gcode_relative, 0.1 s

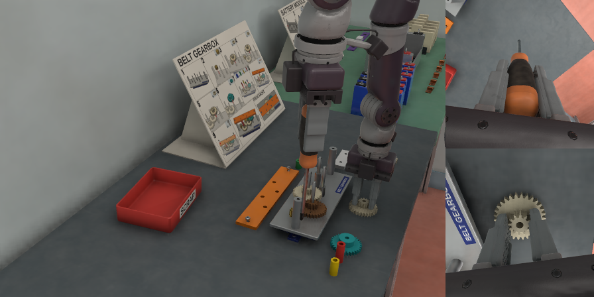R 282 1 874, 0 1 -100, -100 0 0, 26. L 322 356 1181, 0 -1 -100, -53 85 0, 30. Base. Camera 127 1055 1541, 38 -79 -47, -90 -45 2

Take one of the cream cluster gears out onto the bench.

T1 G91 G1 X0.0 Y0.0 Z0.0 A0.0 B0.0 C0.0 S41.7
T2 G91 G1 X0.0 Y0.0 Z0.0 A0.0 B0.0 C0.0 S20.7
